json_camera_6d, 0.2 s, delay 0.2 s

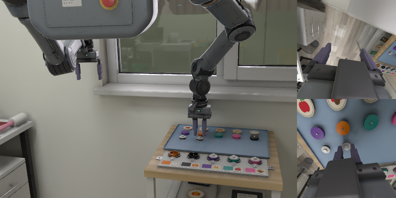R 223 147 1491, 4 96 27, 96 4 -29, 27. L -280 -104 1623, 4 96 27, 99 0 -13, 94. Base. Camera 586, -4 -96 -27
{"right": {"position": [0.223, 0.147, 1.491], "rotation": [0.290, -0.266, 0.919, 0.956, 0.040, -0.290], "gripper": 0.027}, "left": {"position": [-0.280, -0.104, 1.623], "rotation": [0.125, -0.270, 0.955, 0.991, -0.003, -0.130], "gripper": 0.094}, "base": [0.000, 0.000, 0.000]}

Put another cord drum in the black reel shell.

{"right": {"position": [0.224, 0.148, 1.490], "rotation": [0.290, -0.266, 0.919, 0.956, 0.040, -0.290], "gripper": 0.027}, "left": {"position": [-0.280, -0.104, 1.623], "rotation": [0.125, -0.270, 0.955, 0.991, -0.003, -0.130], "gripper": 0.094}, "base": [0.000, 0.000, 0.000]}
